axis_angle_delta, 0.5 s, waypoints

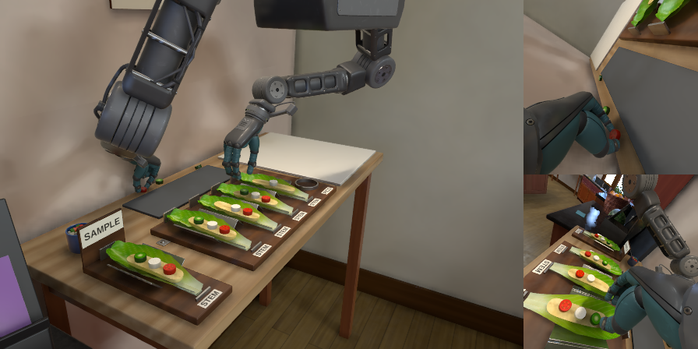R 212 4 99, 1 1 -100, 11 99 1, 30, tips 15 24 125, 24 69 126, 7 70 125, -10 40 66. L 488 115 15, 34 4 -94, -15 99 -1, 7, tips 15 -30 124, 15 -62 126, 7 -44 67, -10 -41 60. Base. Camera -430 745 479, 57 -73 -37, -78 -62 2

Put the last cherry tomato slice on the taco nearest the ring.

right position: 0.0 0.1 0.5; rotation: -0.03 0.75 0.66 0.1; gripper: 4.6; thumb: -0.1 -2.1 0.1; index: -0.4 2.3 0.1; middle: -0.2 -2.0 -2.3; ring: 0.0 0.0 0.0
left position: -0.1 0.1 -0.2; rotation: 0.87 0.49 -0.07 0.3; gripper: 0.0; thumb: 0.1 -0.6 -0.1; index: 0.1 0.5 -0.2; middle: 0.0 0.0 0.1; ring: 0.0 0.0 0.0
base: 0.0 0.0 0.0
